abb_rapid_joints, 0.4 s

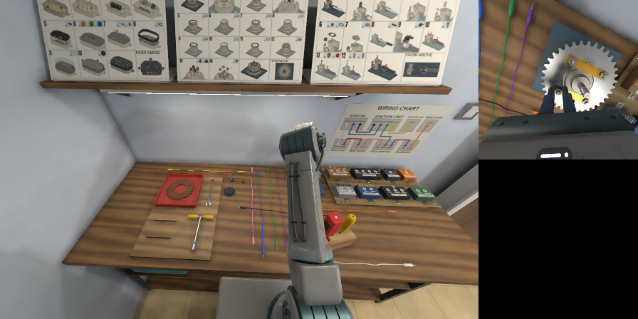R joints -4 56 -34 75 32 59 117, 660 -163 100, -1 0 -100, 47 -88 0, 15. Torso joints 591. Base. Head 2 41. Camera 8 153 761, 75 3 -66, 4 -100 0
MoveAbsJ [-3.9,55.7,-33.6,75.3,32.2,58.9,117.1], vmax, fine, tool0;
g_MoveTo 14.6;
Set_torso [591.2];
Set_base [0.0,0.0,0.0];
Set_head [2.3,41.2];

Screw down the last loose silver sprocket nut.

MoveAbsJ [-1.4,54.4,-28.9,75.6,27.9,57.1,98.3], vmax, fine, tool0;
g_MoveTo 27.1;
